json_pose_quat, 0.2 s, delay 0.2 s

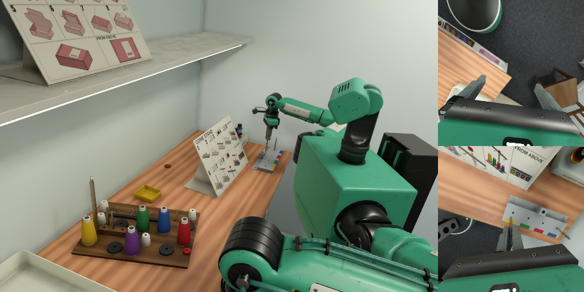R 97 -759 202, 0 0 -100, 8 -100 0, 7. L 432 488 385, 0 0 -100, 0 100 0, 110. Base. Camera 516 779 881, -9 -90 -43, -99 6 8
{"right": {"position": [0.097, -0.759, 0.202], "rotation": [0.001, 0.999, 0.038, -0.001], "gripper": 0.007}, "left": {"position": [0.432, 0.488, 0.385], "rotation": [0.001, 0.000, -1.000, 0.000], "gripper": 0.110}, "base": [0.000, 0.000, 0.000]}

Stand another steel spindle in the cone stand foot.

{"right": {"position": [0.048, -0.851, 0.186], "rotation": [0.002, 1.000, 0.008, -0.002], "gripper": 0.000}}
